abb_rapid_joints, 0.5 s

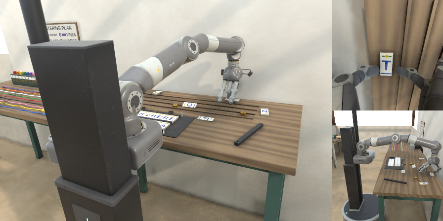R joints 6 71 -23 32 -6 95 134, 808 -170 887, -1 0 -100, -100 3 1, 40, tips 0 -32 158, 30 125 157, 0 31 160, -30 124 157. Torso joints 731. Base. Camera -538 -505 1382, 80 46 -38, 47 -88 -6
MoveAbsJ [6.5,71.3,-23.3,32.3,-6.2,94.9,134.2], vmax, fine, tool0;
g_MoveTo 39.7;
Set_thumb [0.0,-32.4,157.7];
Set_index [30.3,125.0,156.7];
Set_middle [0.0,30.5,159.9];
Set_ring [-30.3,124.5,156.5];
Set_torso [731.0];
Set_base [0.0,0.0,0.0];

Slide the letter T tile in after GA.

MoveAbsJ [6.7,73.1,-22.9,31.6,-5.6,93.4,134.3], vmax, fine, tool0;
g_MoveTo 40.0;
Set_thumb [0.0,-32.2,157.6];
Set_index [30.3,125.3,156.9];
Set_middle [0.0,30.9,160.7];
Set_ring [-30.3,124.1,156.9];
Set_base [0.1,0.0,0.0];
